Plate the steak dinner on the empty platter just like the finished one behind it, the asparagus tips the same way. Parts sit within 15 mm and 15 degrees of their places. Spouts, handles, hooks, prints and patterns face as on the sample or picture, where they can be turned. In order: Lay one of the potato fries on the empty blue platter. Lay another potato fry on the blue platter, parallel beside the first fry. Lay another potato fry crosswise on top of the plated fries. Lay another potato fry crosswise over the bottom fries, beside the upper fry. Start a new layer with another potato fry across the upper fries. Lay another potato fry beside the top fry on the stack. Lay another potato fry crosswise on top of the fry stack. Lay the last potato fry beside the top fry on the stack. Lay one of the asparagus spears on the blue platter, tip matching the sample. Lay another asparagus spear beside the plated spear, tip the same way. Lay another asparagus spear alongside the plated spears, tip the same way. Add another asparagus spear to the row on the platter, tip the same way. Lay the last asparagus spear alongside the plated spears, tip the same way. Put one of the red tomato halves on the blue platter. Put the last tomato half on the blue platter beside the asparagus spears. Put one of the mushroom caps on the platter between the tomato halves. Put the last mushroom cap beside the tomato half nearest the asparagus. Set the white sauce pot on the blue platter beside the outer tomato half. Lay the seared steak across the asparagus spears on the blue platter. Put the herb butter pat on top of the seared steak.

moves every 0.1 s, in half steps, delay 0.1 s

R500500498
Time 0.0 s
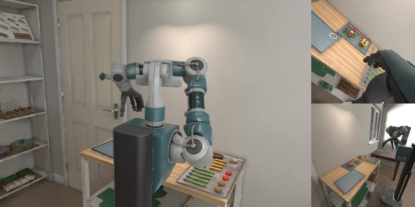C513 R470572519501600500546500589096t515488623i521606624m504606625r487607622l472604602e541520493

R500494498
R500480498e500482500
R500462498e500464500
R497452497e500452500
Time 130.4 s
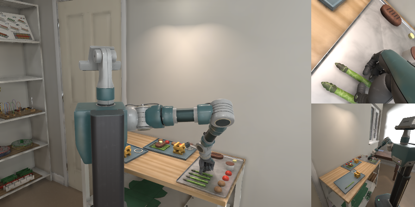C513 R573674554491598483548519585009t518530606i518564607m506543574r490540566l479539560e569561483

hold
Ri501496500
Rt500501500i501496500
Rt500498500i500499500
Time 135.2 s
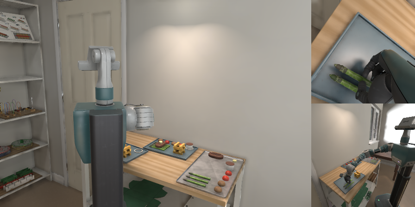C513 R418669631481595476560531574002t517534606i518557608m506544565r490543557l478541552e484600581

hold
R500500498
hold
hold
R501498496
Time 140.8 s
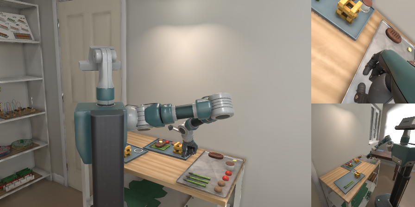C513 R551652559489598483550520584009t517530606i518563607m506543574r490540566l479539559e568554484

R585550431501498498500e487490462
R567566443
R537566467
R515554486
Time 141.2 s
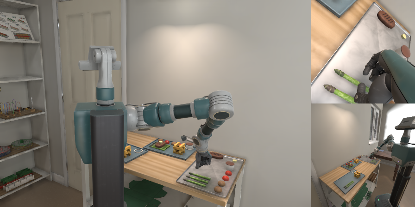C513 R567663546490598483549519585009t517530606i518563607m506543574r490540566l479539559e564551474

R500530498
R498512500
hold
hold
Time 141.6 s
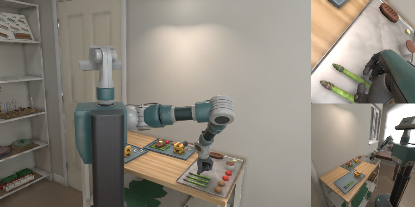C513 R568669545490598483549519585009t517530606i518563607m506543574r490540566l479539559e566556474

hold
hold
hold
R497498503
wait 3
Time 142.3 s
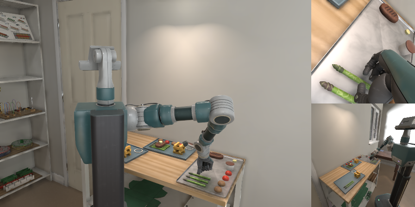C513 R568668545491598483549519585009t517530606i518563607m506543574r490540566l479539559e566556475

R494502501
R492504502
R490508502
R492510502
R496512501
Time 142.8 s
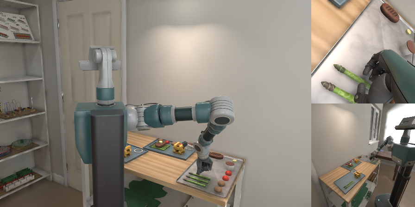C513 R568669545491598483549519585009t517530606i518563607m506543574r490540566l479539559e566557475

R498512500
R498512500
R499510502
R500512500
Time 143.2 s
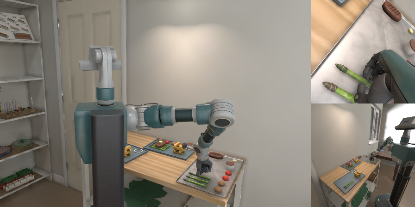C513 R567671545491598483549519585009t517530606i518563607m506543574r490540566l479539559e567559475

R500512500
R500510500
R498510500
R498498500
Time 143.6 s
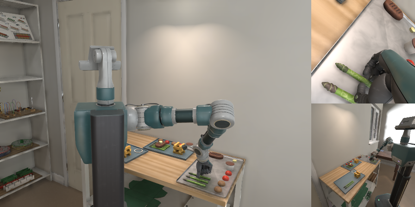C513 R568674546491598483549519585008t517530606i518563607m506543574r490540566l479539559e567561476

Ri499502502
hold
hold
hold
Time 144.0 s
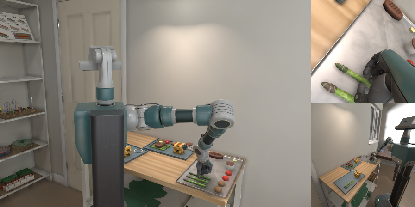C513 R568674546491598483549519585009t517530606i518563607m506543574r490540566l479539559e567561476

hold
R498502499t500504500i500496500
Rt500505500i501495500
hold
R498502500i500495500
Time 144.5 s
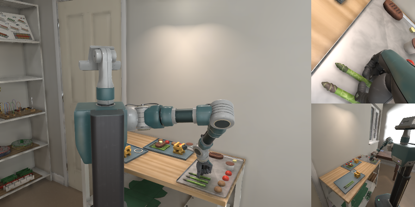C513 R568674545491598483549519585004t517533606i518560608m506543574r490540566l479539559e567561476

Rt500497500i500499500
Rt500499499i500498499m500500499r500500499
Rt501502498i501498498m500500497r500500497l500500498
Ri501497499l501500497
Rt500503499m500500497r500500497
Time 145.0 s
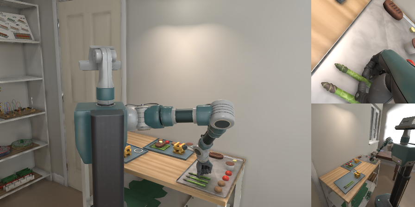C513 R568674546491598483549519585003t518533606i519558607m507543572r490540564l479539558e567561476

Rt500503499i500497499m500500497r500500497l501501497
Ri500496499m500500497r500500497
Rm500500497r500500497l500500498
Rm500500497r500500497l500500498
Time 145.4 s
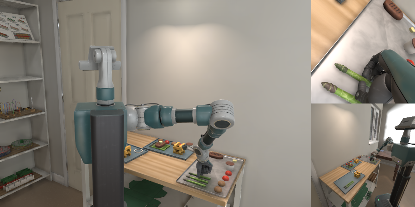C513 R568674546491598483549519585002t518534606i519557607m507543568r490540561l479540555e567561476

hold
R498498500
R498484500m500501498r499501499l500501499
R494464501
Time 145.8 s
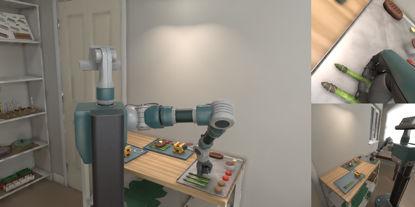C513 R568674546491598483549519585002t518534606i518557608m507544566r490540558l479540553e567561476

R482436512
R467418526r500502499l500501500
R439418547499500502500
R416432565499502502500
